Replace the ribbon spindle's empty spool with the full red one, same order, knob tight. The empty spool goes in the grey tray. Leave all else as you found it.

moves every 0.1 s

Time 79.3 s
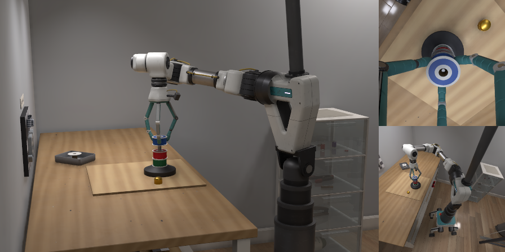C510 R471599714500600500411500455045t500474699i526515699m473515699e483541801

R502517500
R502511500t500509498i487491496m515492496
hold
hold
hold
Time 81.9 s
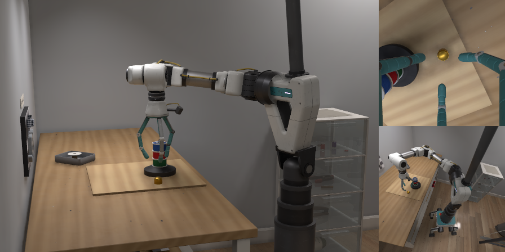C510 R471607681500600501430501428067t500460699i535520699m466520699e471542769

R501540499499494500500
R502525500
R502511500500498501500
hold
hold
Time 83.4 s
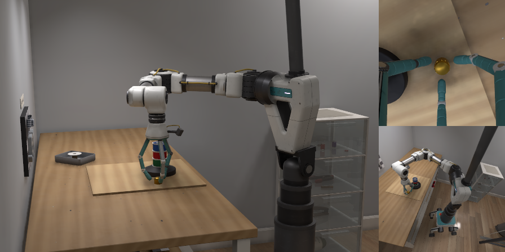C510 R471627680500600500436500423044t500473700i526515699m475514699e471549769

R502503499t500505500i496498500m504498500
Rt500505500i496498500m504498500
Rt500505500i496498500m504498500
R501499500t500505500i496498500m504498500
Rt500501500i496497500m504498500
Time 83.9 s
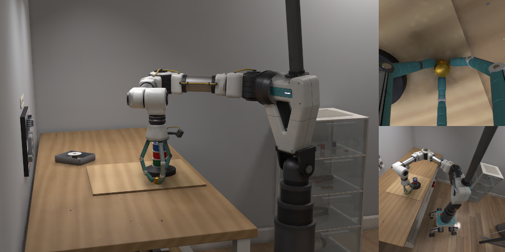C510 R471628680500600500436500423029t500481700i519512699m481511699e471549768

Rt500499500i496497500m504498500
Ri500499500m499500500
Rt500506498i495497498m505497498
Rt500510497i490495496m510494496
Rt500511497i488494496m512493496
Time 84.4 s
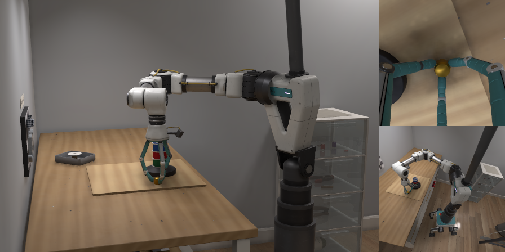C510 R471628680500600500436500423026t500482699i517510699m483510699e471549768

R501499500t500507498i491495497m509494497
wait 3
R501497500
R501486500
R501472500500499500500
R502455499
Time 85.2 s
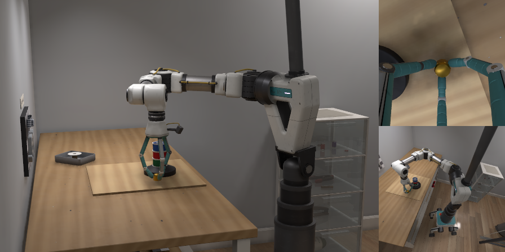C510 R470623680500600500436500423025t500483699i517510699m483510699e471548769

R502444500500498500500
R502438502500498500500t500508498i490494497m511494497
R502436507500498500500t500509497i488493496m513493496e504474505
R502440518500498500500t500510497i487492495m514492495e507474516
R501447531500498500500e509481526
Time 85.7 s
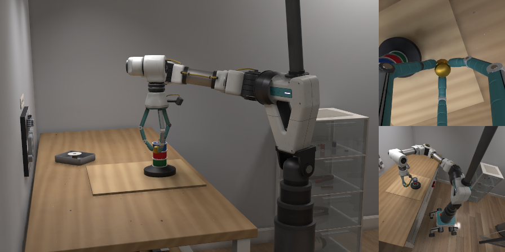C510 R471600682500600500438500422024t500483699i517509699m484510699e472538771

R502463545500497500500e513490542
R502478556
R502491559501498500500
R502498557501498500500
R502504546
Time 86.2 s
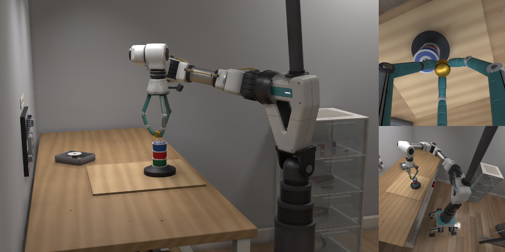C510 R470590705500600499441499419024t500483699i517509699m484510699e479537791

R501507533
R502506518501499500500
Ri486493495
hold
hold
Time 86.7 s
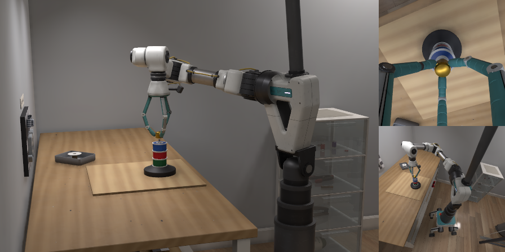C510 R470593714500600500442500419024t500483699i517510699m484510699e483539799

hold
R501498500
R501499500
R502502501
R502504500
R503505500
R502505500
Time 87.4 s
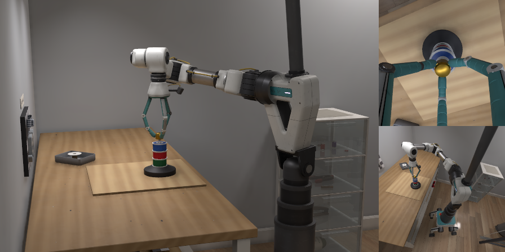C510 R470594714500600500442500419024t500483699i517510699m484510699e483540799

R502504500
hold
hold
hold
hold
R502502499
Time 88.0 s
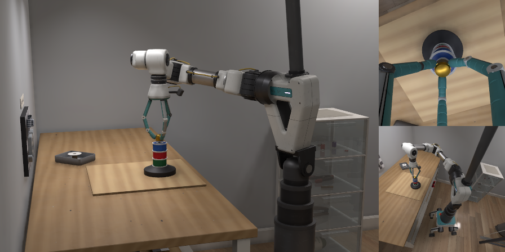C510 R471596714500600500442500419024t500483699i517510699m484510699e483540800

R502505499500501500500
R501505500500506500500
R501502500500514500500
R502500499500531500500i486494496
R502500499500548500500e502497503
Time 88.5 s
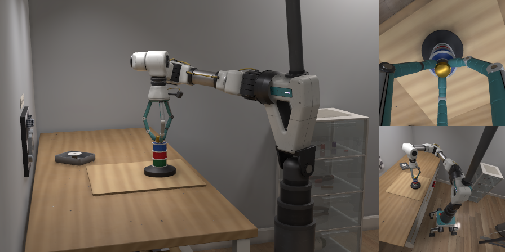C510 R471597714500600500425500434024t500483699i517509699m484511699e483541800

R502500499500560500500
R502499499500565500500
R502500499500567500500
R501500499500567500500
R501500499500567500500e502498503
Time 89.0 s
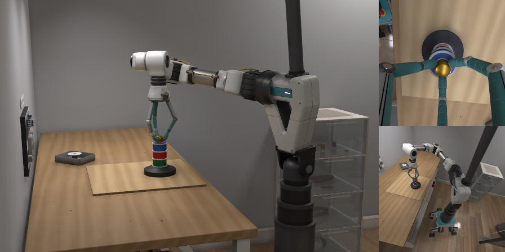C510 R471597714500600500403500523024t500483699i517510699m484511699e483540800

R501500499500566500500
R501500499500566500500
R501500499500566500500
R501500499500567500500i485495496m512490496e502497503
R501500500501567500500
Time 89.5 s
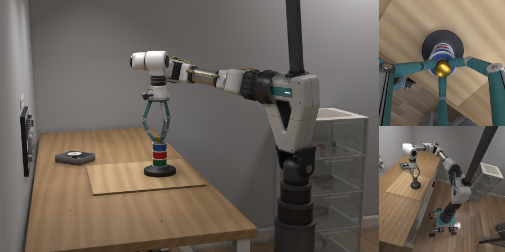C510 R470597713500600500466501594024t500483699i517510699m484510699e483539800

R501500500501567500500
R501500500500566500500
R501500500500566500500
R501500501500566500500e502497504
R501500501501567500500
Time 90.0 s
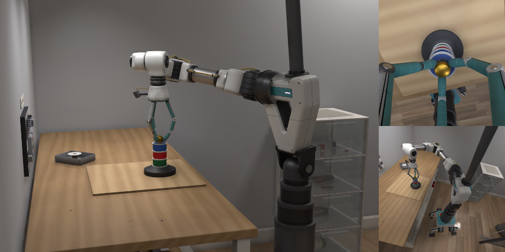C510 R470597713500600500559500580024t500483699i516510699m483510699e483538800

R501500501501567500500
R502500500500567500500
R502500500500566500500m514492495
R502500501500566500500e502499504
R502500501500566500500
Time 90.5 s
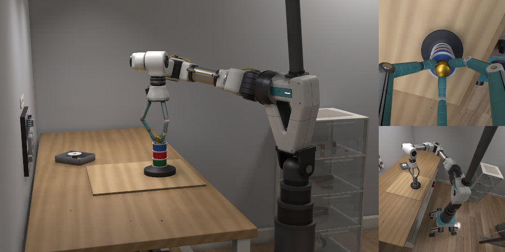C510 R470597714500600500600500495024t500483699i516510699m483510699e484537800

R502500500500566500500
R503500500500566500500
R503500500500567500500
R503500500500567500500
R503500500500567500500
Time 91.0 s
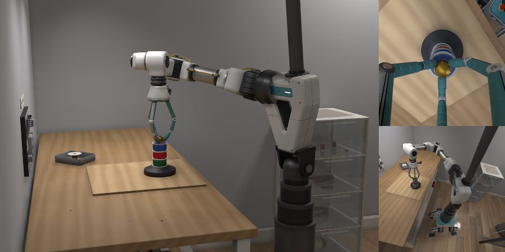C510 R470597714500600500559500419024t500483699i516510699m483510699e484536801

R502500500500563499500
R502500500500544499500
R502500500500523500500i486494495
Re502492502
Re502492502
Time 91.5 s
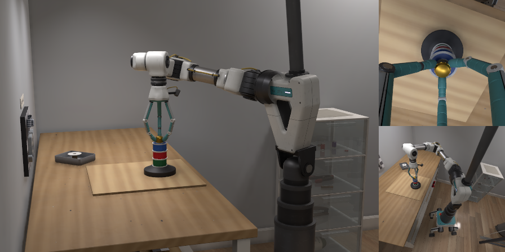C510 R470597714500600500504500400024t500483699i516510699m483510699e484536801

Re502493502
Re502494501
Re501496501
Re501496501
Re501496501
Rt500507499i490495497m510494497e501496501
R502500499500496500500t500502499i497498499m504498499
R502500499500489500500t500499500i501500500m499500500
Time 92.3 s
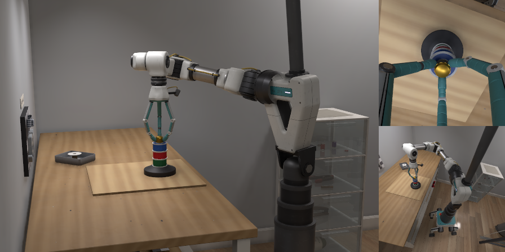C510 R470597714500600500506500400025t500482699i517510699m483511699e484535801

R501500499500470500500t500499500i501501500m499501500
R501500500500450500500t500499500i502501500m499501500
R501499500500437500500t500498500i502501500m499502500
R502498499500432500500t500497500i502501500m498502500
R502498499500431500500t500496500m498501500
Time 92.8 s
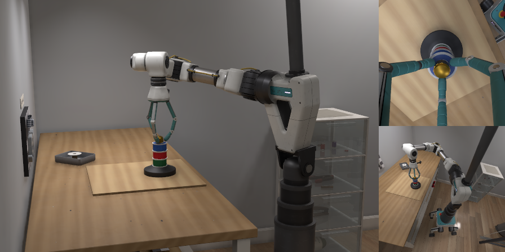C510 R470598714500600500574499433033t500478699i520512699m480513699e484537801

R501498499500430500500t500497500i502501500
R501499499500430501500t500498500
R501499500500430501500e502494503
R502499500500430501500t500499500
R502498500500430500500
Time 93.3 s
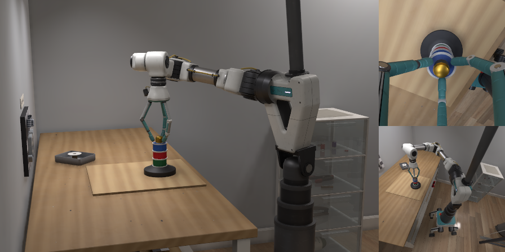C510 R470598714500600500596500530036t500475699i521513699m479513699e484537801

R502499499500430500500
R501499499500430500500e500502501
R501499499500430500500m499500500
R501498499500430500500
R501498499500430500500
